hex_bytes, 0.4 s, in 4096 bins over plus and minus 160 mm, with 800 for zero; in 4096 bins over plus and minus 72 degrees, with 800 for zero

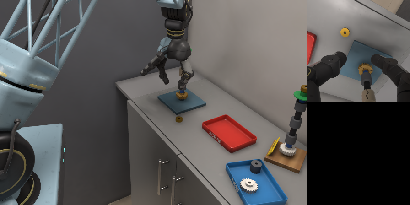R 77 557 1044, 0 100 1, -78 -1 62, 42, tips 0 -34 176, 30 121 161, 0 32 178, -30 124 157. Camera 1514, 0 53 85, 100 -1 0

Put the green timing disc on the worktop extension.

6DDA2741A8057FCADCB808008008008008137F0800800800800800800
